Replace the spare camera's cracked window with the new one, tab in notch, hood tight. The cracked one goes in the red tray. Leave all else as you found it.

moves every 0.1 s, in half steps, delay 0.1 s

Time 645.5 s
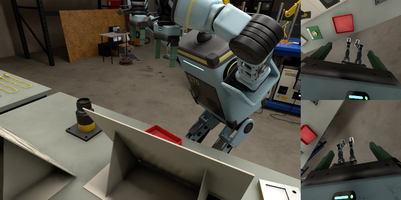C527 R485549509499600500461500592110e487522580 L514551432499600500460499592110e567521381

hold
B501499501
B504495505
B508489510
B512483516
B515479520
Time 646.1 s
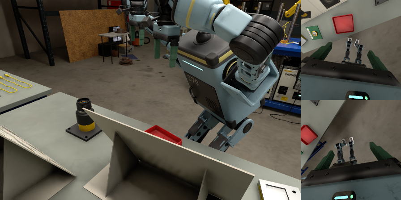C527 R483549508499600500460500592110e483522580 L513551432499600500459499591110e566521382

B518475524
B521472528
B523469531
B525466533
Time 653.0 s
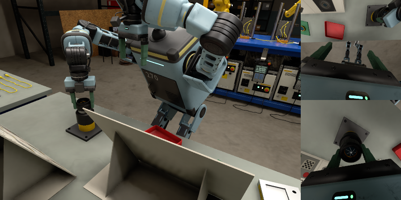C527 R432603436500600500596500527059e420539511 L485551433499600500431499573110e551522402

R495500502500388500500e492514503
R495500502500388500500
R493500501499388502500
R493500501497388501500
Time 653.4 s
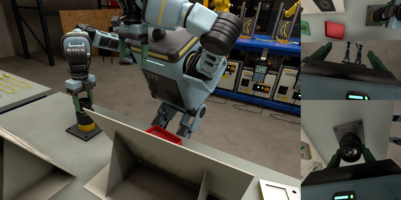C527 R432603436500600500545500590059e418542511 L485551433499600500431499573110e551521402

R493500501497390501500
R494502499497388501500e496508500
R492502499497388501500
R493502497497390501500
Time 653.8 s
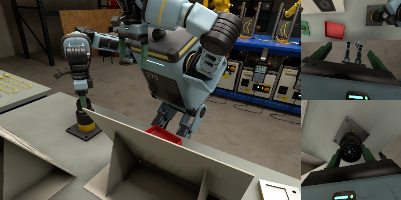C527 R432603437500600500464500593059e417546511 L485551433499600500431499573110e551521402

R493502497497388501500
R494502498498388499500
R495502496498390499500
R495502496498396499500e497508501
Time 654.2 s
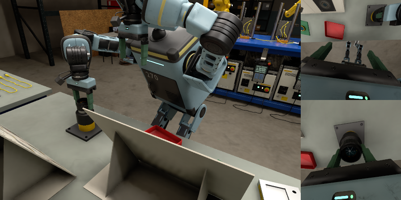C527 R432603437500600501407499536059e416549511 L485551433499600500431499573110e551521402

R495502496496434498500
R498502495498476499500
hold
hold
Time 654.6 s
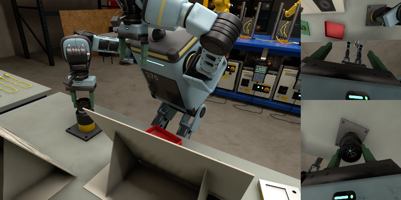C527 R431603437500600500400500497059e415550511 L485551433499600500431499573110e551522402

R498502495498500499510
hold
hold
hold
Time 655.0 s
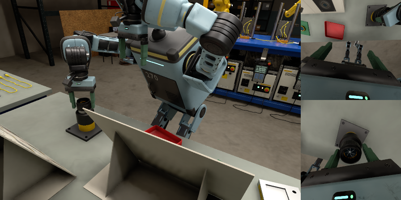C527 R431604436500600500400500497069e415550511 L484551433499600500431499573110e551522402

R500498500500508500500
R500498500500546500500
R500500500500588500500
R500500500501606498500
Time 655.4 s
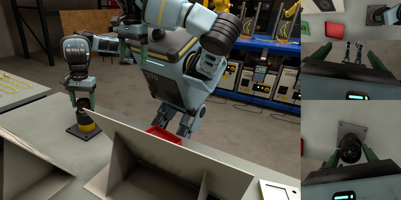C527 R431603436500600499402500521069e415550511 L485551433499600500431499573110e551522402

R500500500501610498500e504484500
R500500500500610500500
R500498500500610500500
R500500500501610498500
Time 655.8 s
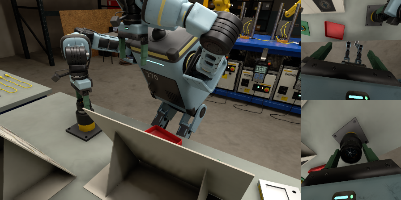C527 R431603436500600499449501586069e416547511 L485551433499600500431499573110e551521402

R500500500501612498500
R499500502502612501500e506484502
R500500500502610501500
R500500500500608500500e509478500
